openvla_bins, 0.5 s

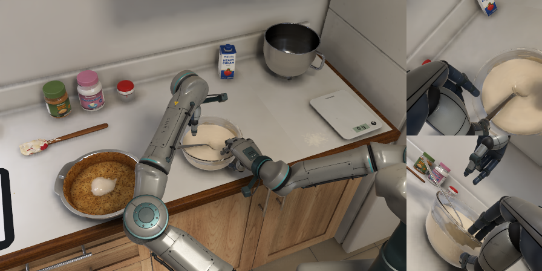R 75 69 1262, -35 23 91, -45 -89 5, 29, tips 14 24 122, 21 69 123, 4 67 123, -13 71 120, -28 71 108. L -31 -27 1227, 4 79 61, 19 60 -78, 16, tips 15 -21 122, 21 -74 123, 5 -31 92, -12 -74 120, -33 -112 91. Camera 1024, 3 -69 -72

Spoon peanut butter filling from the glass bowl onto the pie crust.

129 126 125 128 128 128 90 129 129 129 128 128 128 128 128 128 128 128 128 129 128 128 99 114 88 128 128 128 44 128 128 128 128 128 128 128 128 128 128 128 128 128 128 128
